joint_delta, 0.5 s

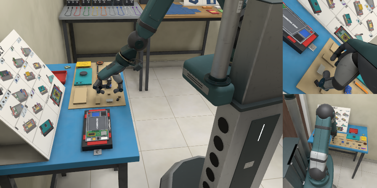R joints -78 29 123 -8 0, 149 504 41, 0 -1 -100, 20 98 -1, 20, tips 17 22 106, 17 71 108, 6 44 74. Torso joints 600. Base. Camera -647 678 542, 79 -31 -53, -35 -94 3

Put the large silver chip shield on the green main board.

R497536495469502501t500500500i500500500m500500500 B500500501
